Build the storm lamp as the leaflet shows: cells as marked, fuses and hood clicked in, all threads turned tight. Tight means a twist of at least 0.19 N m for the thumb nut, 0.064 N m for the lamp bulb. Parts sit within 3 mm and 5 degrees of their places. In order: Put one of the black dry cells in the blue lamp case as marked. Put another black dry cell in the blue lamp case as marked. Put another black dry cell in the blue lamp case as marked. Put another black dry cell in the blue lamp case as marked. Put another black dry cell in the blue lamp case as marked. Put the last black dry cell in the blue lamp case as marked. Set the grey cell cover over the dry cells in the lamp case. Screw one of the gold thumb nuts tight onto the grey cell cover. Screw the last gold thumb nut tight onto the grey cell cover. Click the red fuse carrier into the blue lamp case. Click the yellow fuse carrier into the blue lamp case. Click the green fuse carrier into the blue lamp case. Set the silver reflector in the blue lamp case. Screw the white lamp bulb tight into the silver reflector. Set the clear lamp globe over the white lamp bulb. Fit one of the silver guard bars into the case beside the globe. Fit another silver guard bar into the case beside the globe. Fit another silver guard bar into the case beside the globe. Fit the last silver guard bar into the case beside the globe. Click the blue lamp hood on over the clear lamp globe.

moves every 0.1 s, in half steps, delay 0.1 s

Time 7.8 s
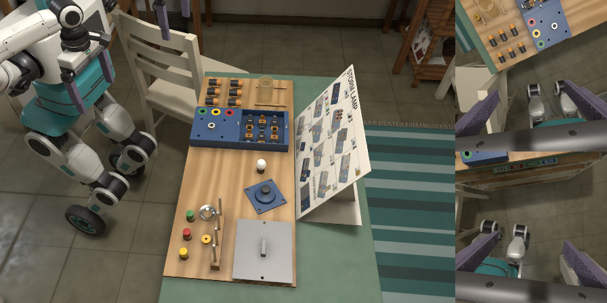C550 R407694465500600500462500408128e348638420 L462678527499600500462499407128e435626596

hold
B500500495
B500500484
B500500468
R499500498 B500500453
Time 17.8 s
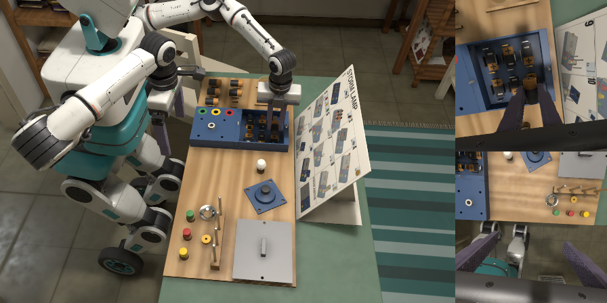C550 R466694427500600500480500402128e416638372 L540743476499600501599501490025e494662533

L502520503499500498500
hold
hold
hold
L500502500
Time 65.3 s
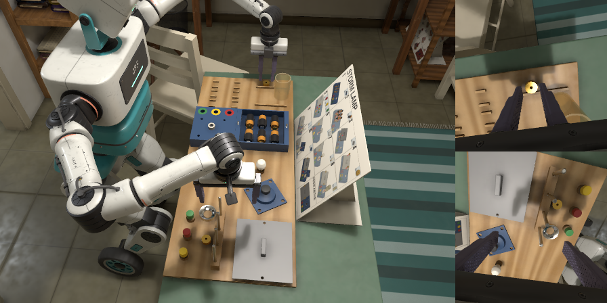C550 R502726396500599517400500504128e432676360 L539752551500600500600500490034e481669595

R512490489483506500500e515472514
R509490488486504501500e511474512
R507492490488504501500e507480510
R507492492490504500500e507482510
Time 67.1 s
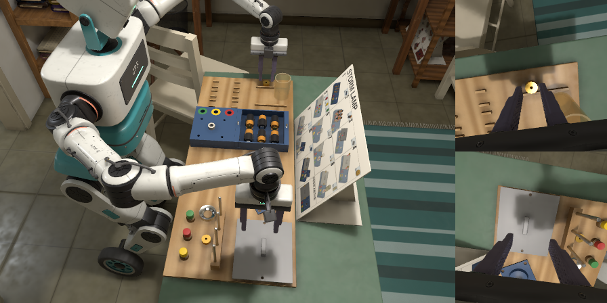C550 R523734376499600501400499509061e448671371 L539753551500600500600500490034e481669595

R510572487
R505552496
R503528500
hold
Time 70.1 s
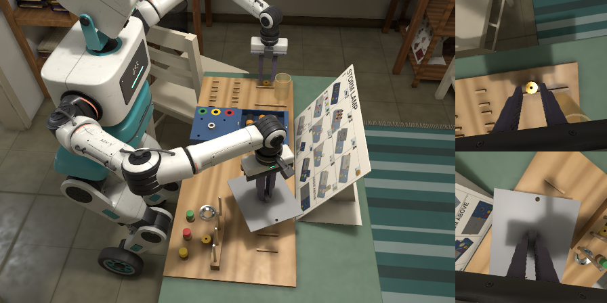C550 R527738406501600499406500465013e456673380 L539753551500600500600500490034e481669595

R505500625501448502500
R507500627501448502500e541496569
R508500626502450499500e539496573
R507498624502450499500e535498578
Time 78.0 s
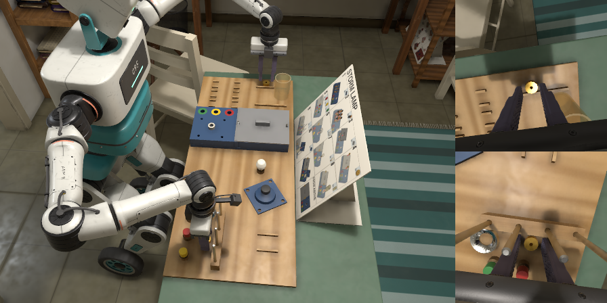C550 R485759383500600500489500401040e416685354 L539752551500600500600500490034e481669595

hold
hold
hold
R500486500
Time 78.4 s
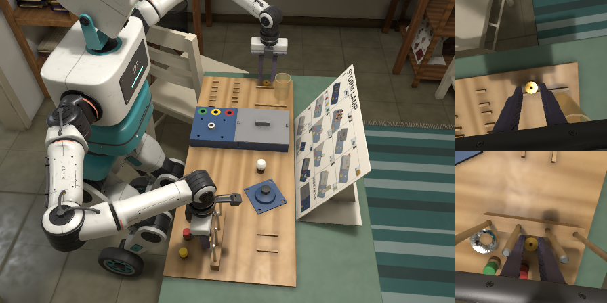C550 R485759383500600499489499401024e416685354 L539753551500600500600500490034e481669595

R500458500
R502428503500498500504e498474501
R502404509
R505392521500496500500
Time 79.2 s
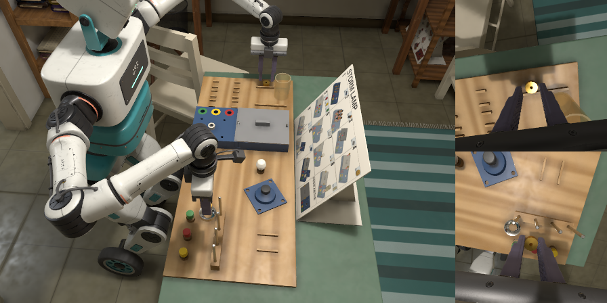C550 R488725393500600500497500400024e422675356 L539752551500600500600500490034e481669595

R528484609500476500500e571470539
R529508613501476502500e573476545
R529522613502476499500
R529528613502476499500
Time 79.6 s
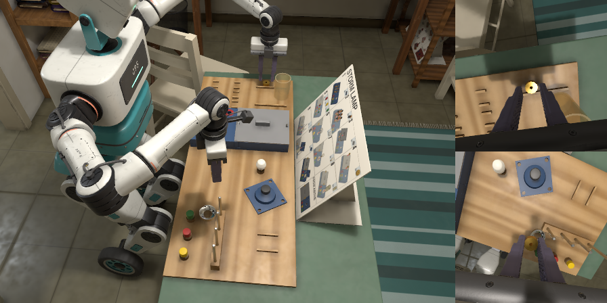C550 R493722413500600499513499401024e438668365 L539752551500600500600500490034e481669595

R529528613502476499500
R529528613502476499500
R529530610502476499500e566502573
R529528610502476499500e561502579
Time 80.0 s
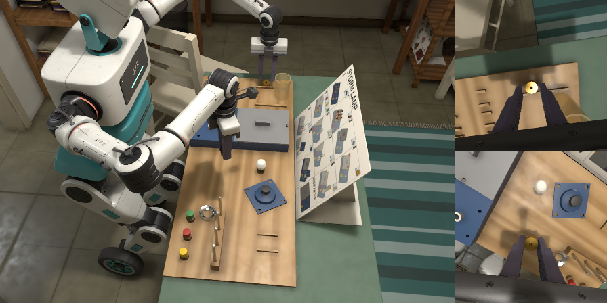C550 R500729441500600499533499405024e454668379 L539753551500600500600500490034e481669595

R529528613502476499500e556508583
R529528613502476499500e552510591
R530528612502476499500
R530528607502476499500
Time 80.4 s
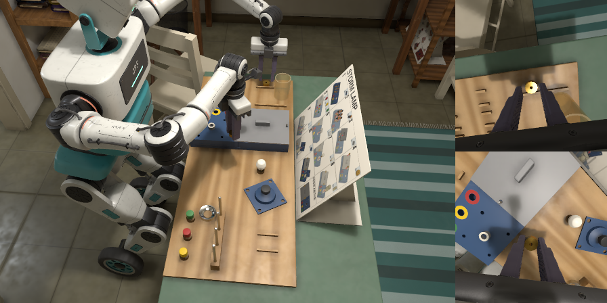C550 R506735465499600500549500413024e467670398 L539752551500600500600500490034e481669595

R527528604502476499500
R524522589502480496500
R520516567500486497500
R512510540502492499500
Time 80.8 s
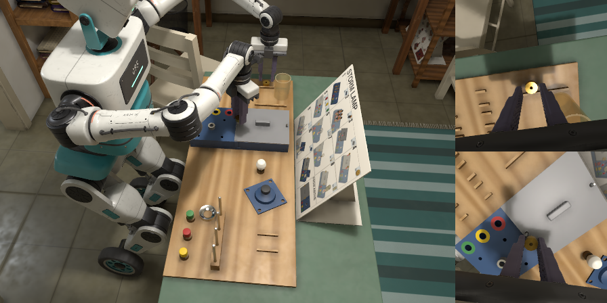C550 R511740486500600500562500422024e474674419 L539753551500600500600500490034e481669595

R505504516502496499500
hold
hold
R502500499
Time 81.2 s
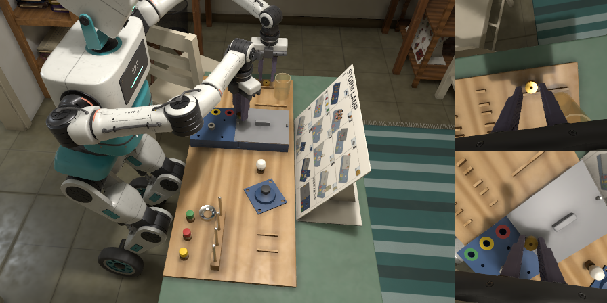C550 R512741490500600500565500424024e475675425 L539752551500600500600500490034e481669595

R499502498
R496502495
R494502492
R492504493
R492504493
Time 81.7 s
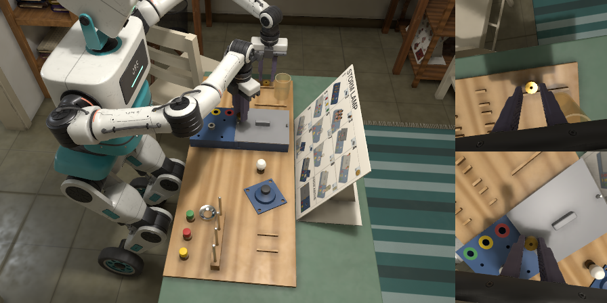C550 R512742489500600500565500424024e475675423 L539753551500600500600500490034e481669595

R494504492
R495506494
R497508500
R498510501
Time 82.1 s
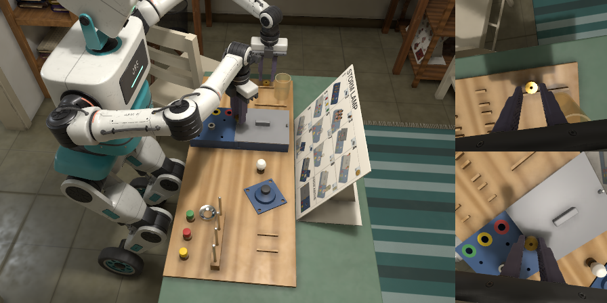C550 R511743487500600500565500424024e475675421 L539753551500600500600500490034e481669595

R500510500
R500510500
R500510500
R500508500
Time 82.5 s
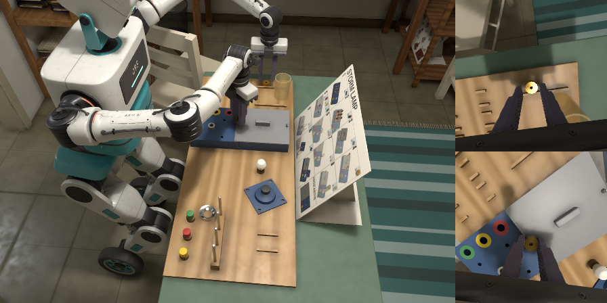C550 R510745488500600500565500424024e475676421 L539753551500600500600500490034e481669595

hold
hold
hold
R502500499500548500500
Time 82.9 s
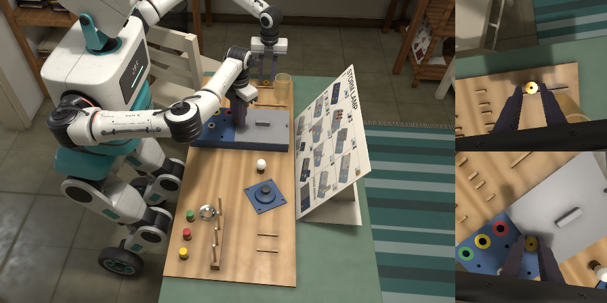C550 R510746488500600500565500424024e475677421 L539753551500600500600500490034e481669595

R502500499500596500500
R502500499500612500500e497486500
R502500499500614500500
R502500499500614500500
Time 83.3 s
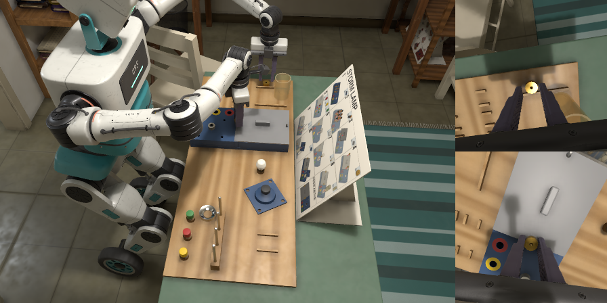C550 R510746488500600500504500400024e475675421 L539753551500600500600500490034e481669595

R502500499500614500500
R502500499500614500500
R502500499500614500500
R502500499500614500500e498480507
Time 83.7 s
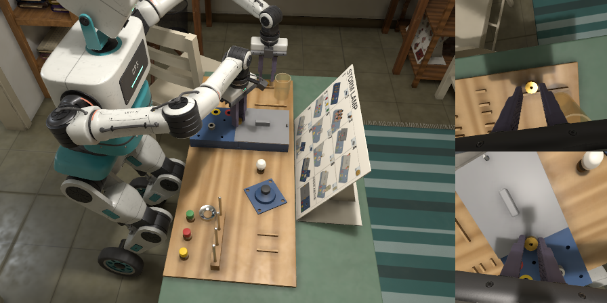C550 R510746488500600500427500432024e474673422 L539752551500600500600500490034e481669595

R502500499500614500500
R502500499500616500500
R502498499500616500500
R502500499500614500500
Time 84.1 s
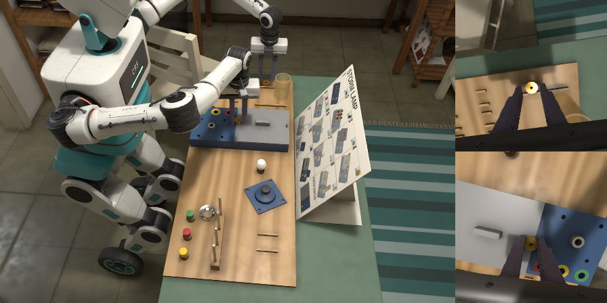C550 R510746488500600500401500511024e474670422 L539752551500600500600500490034e481669595

R503500500500614500500
R503500500500614500500
R503498500500614500500
R502498499500614500500
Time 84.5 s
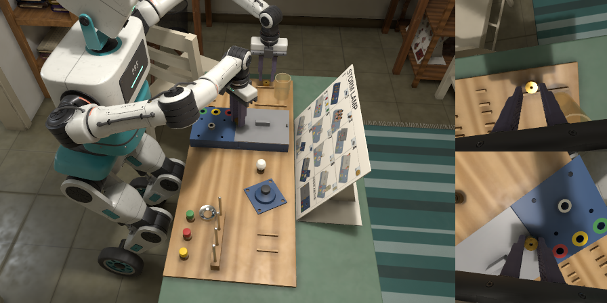C550 R510746488500600500435500576024e473667423 L539752551500600500600500490034e481669595

R502500499500614500500e494478509
R502498499500616500500
R502498499500616500500
R502498499500614500500
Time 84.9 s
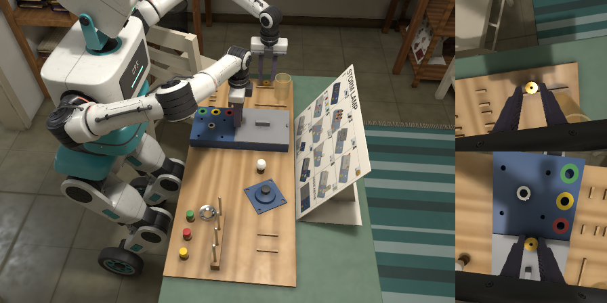C550 R510746488500600500515500599024e472662425 L539752551500600500600500490034e481669595

R502498499500614500500
R502498499500614500500
R502498499500614500500
R502498499500614500500e489472518
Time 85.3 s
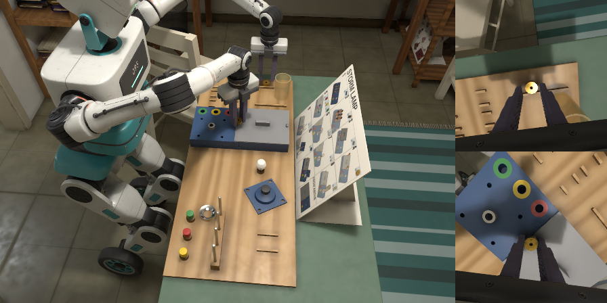C550 R510746488500600500585500553024e470658427 L539753551500600500600500490034e481669595

R502498499500606500500
R502498499500568500500
hold
hold
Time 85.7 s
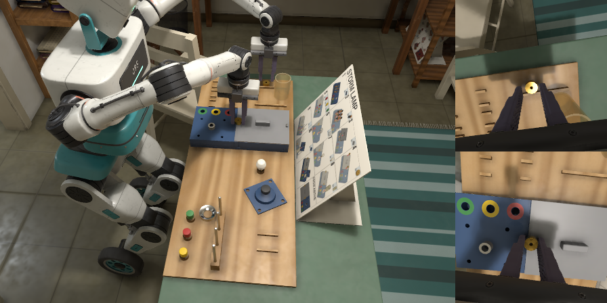C550 R510746488500600500599500484024e468654430 L539753551500600500600500490034e481669595

hold
R502498499500496500510
R502498499500486500500
R502498499500448500500
R499500498500408500500
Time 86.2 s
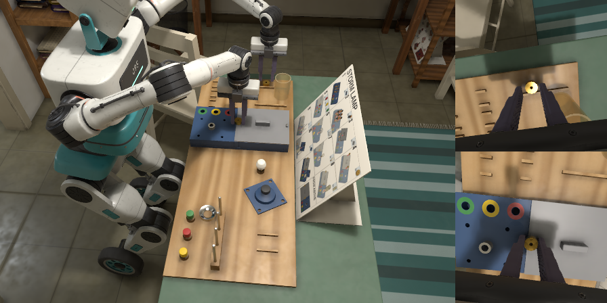C550 R510746488500600500599500488030e469654430 L539753551500600500600500490034e481669595

R498502501500390500500
R500500500500386500500
R500500500500386500500
R500502500500386500500
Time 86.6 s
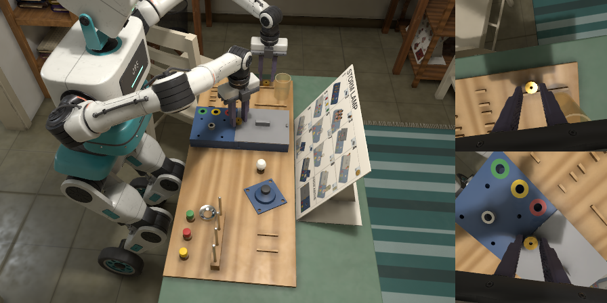C550 R510746487500600500580500560034e471658427 L539753551500600500600500490034e481669595

R500502500500386500500
R500500500500386500500
R500500500500386500500
R500500500500386500500
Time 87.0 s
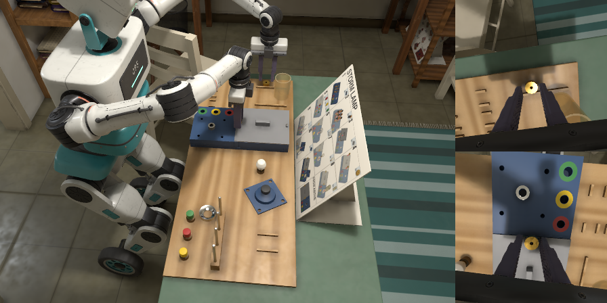C550 R510746487500600500507500600034e472664425 L539753551500600500600500490034e481669595

R500500500500386500500e504514495
R500500500500386500500
R500500500500386500500
R500500500500386500500
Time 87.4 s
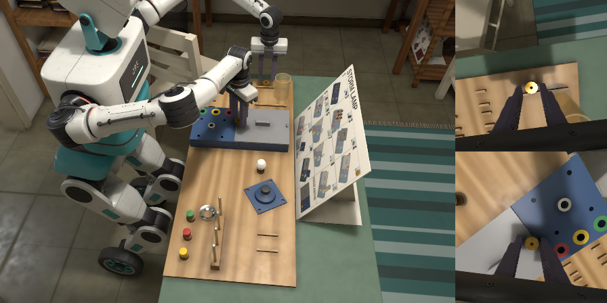C550 R510746487500600500429500570034e473667424 L539752551500600500600500490034e481669595

R500500500500388500500
R500502500500388500500
R500500500500386500500
R500500500500386500500
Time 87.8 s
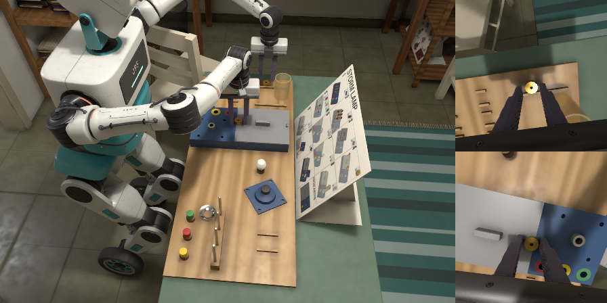C550 R510746487500600500400500493034e474671422 L539753551500600500600500490034e481669595

R498500501500386500500e502506499
R500500500500386500500
R500500500498386501500
R500500500498386501500
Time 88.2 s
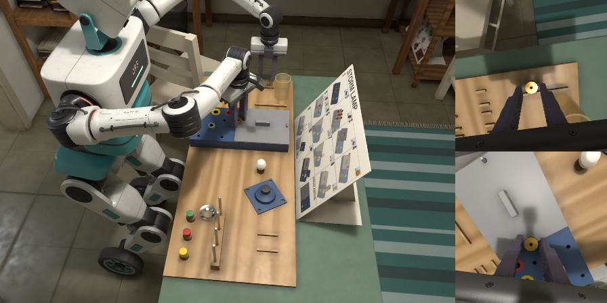C550 R510746487501600500440501420034e474673421 L539752551500600500600500490034e481669595

R501500502500386500500
R500500500500386500500
R500500500500386500500
R500500500500394500500
